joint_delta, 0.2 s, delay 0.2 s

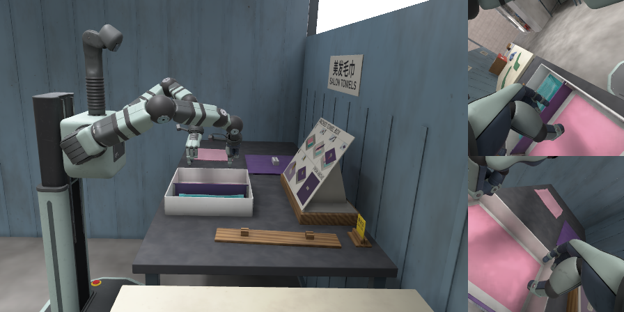R joints 120 6 48 64 14 -51 -79, 568 35 926, -1 0 -100, 6 100 0, 26, tips 13 12 104, 13 66 105, 5 36 62, -9 34 55. L joints 132 37 58 115 29 -33 -88, 406 47 927, 0 0 -100, 7 100 0, 26, tips 13 -13 104, 12 -66 105, 5 -37 62, -9 -34 55. Torso joints 611. Base. Camera 560 -1359 1329, 2 97 -26, 100 -1 3

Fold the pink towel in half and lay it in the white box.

R500499500500500500500501t500499500i500500500m500500500r500500500 L500501500500500500499499t500500500i500500500m500500500r500500500 B498599502
